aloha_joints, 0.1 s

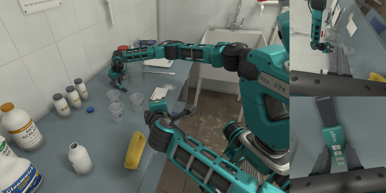R joints 67 69 -68 46 -110 72 -131, 451 -700 898, 10 -29 -95, 94 34 0, 33. L joints 84 9 -86 78 -32 48 -153, 403 -193 1087, -37 -88 -30, -1 33 -95, 0. Torso joints 200. Camera 605 235 1469, -27 -76 -59, -92 38 -7
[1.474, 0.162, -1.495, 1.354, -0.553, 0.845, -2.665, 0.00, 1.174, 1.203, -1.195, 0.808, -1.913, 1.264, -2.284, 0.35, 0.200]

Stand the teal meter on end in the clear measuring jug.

[1.474, 0.163, -1.494, 1.355, -0.553, 0.844, -2.665, 0.00, 1.187, 1.208, -1.193, 0.823, -1.919, 1.281, -2.278, 0.00, 0.200]
